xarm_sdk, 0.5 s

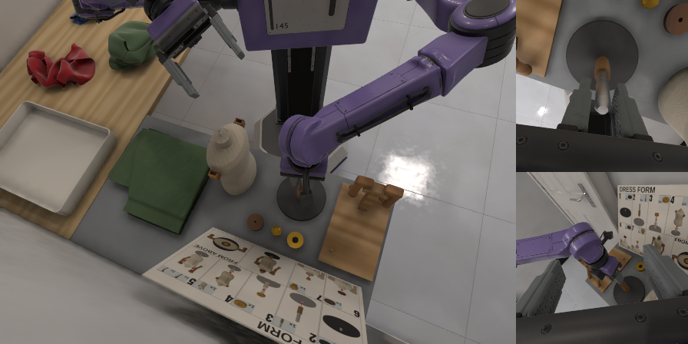R 415 -170 1183, 73 58 -36, 49 -81 -32, 94. L 510 -15 898, 0 0 -100, -15 -99 0, 27. Base. Camera 757 -38 1559, -38 -12 -92, -3 99 -12
right.set_servo_cartesian([415.2, -170.0, 1183.1, -138.6, -61.4, -6.6])
right.set_gripper_position(850)
left.set_servo_cartesian([509.8, -15.0, 897.7, 179.9, 0.1, -8.6])
left.set_gripper_position(248)
base.move(0.0, 0.0, 0.0)

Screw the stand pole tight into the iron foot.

right.set_servo_cartesian([415.2, -169.9, 1183.1, -138.6, -61.5, -6.5])
left.set_servo_cartesian([509.6, -14.9, 897.2, 179.9, 0.1, 61.0])
